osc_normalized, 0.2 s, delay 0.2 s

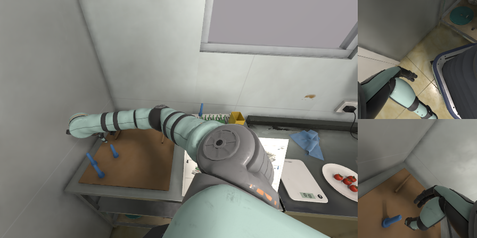R 574 -291 962, -1 0 -100, 37 -93 0, 36, tips 13 15 104, 18 64 105, 3 63 105. L 87 276 537, -56 -40 -72, -67 -29 68, 81, tips 13 10 103, 18 -89 104, 3 -90 105. Base. Head -58 41. Camera 52 -71 1497, 38 -65 -66, -85 -52 3

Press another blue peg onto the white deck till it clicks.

[0.003, 0.000, -0.032, 0.000, 0.000, 0.000, 0.10, 0.000, 0.000, 0.000, 0.000, 0.000, 0.000, 0.000, 0.000, 0.000, 0.000, 0.000, 0.000, 0.000, 0.000, 0.000, -1.00, 0.000, 0.000, 0.000, 0.000, 0.000, 0.000, 0.000, 0.000, 0.000, 0.000, 0.000, 0.000, 0.000, 0.000]
